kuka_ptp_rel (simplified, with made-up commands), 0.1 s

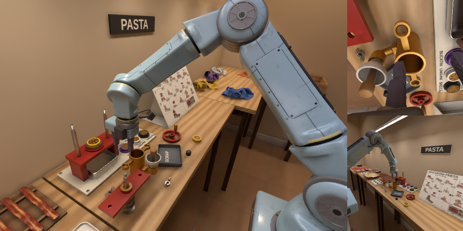R joints 22 43 36 98 -47 58 -76, 590 19 138, 0 0 -100, 100 -2 0, 53. Torso joints 585. Base. Camera 266 385 528, 38 -79 -48, -88 -46 7

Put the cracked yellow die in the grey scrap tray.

PTP_REL {A1 -2.19, A2 2.16, A3 -0.65, A4 -5.70, A5 -0.64, A6 3.73, A7 -2.12}
